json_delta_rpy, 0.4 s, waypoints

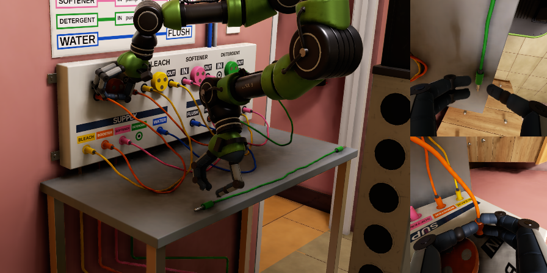R 566 295 207, 29 65 -70, -5 74 67, 4, tips 0 -9 126, 12 10 130, -12 13 132. L 237 243 35, 11 31 -94, -99 -1 -12, 24, tips 0 21 129, 12 -20 131, -12 -20 130. Base. Camera -532 1157 530, 63 -72 -29, -75 -66 4

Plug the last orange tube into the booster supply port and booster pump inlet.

{"right": {"position": {"x": 2.4, "y": -0.1, "z": 0.0}, "rotation": {"roll": 0.2, "pitch": -0.1, "yaw": -0.3}, "grip": 0.00, "thumb": {"thumb_x": 0.0, "thumb_y": 18.6, "thumb_z": -14.0}, "index": {"index_x": 0.0, "index_y": -16.6, "index_z": -10.1}, "middle": {"middle_x": 0.0, "middle_y": -21.2, "middle_z": -14.3}}, "left": {"position": {"x": 1.4, "y": -0.3, "z": -0.5}, "rotation": {"roll": 0.0, "pitch": 0.1, "yaw": 0.0}, "thumb": {"thumb_x": 0.0, "thumb_y": -0.3, "thumb_z": -0.3}, "index": {"index_x": 0.0, "index_y": -0.1, "index_z": -0.1}, "middle": {"middle_x": 0.0, "middle_y": -0.1, "middle_z": -0.1}}, "base": {"forward": 0.4, "left": 0.0, "turn_left": 0.0}}
